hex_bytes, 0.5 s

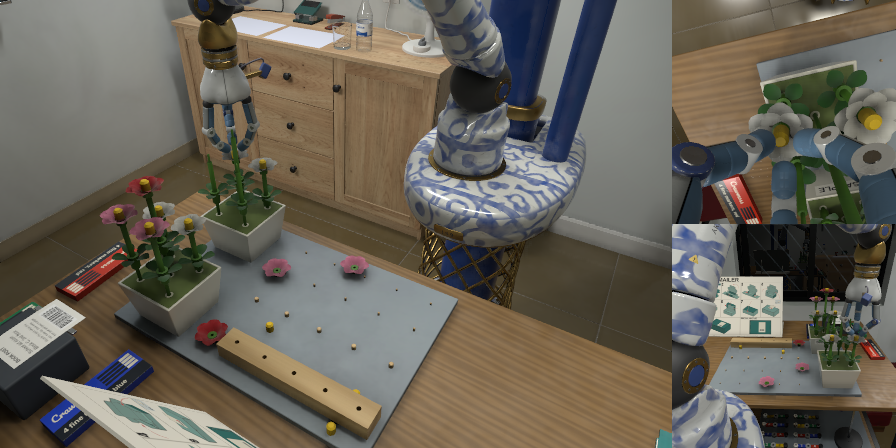R -197 429 835, 0 100 0, 26 0 -97, 16, tips 0 -15 147, 14 8 147, -14 8 147. Base. Camera 1426, 0 60 80, 100 1 0

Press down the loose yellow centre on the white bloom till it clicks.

7FE7D7827800800800FAC8008288017E17F18048247F1803800800800
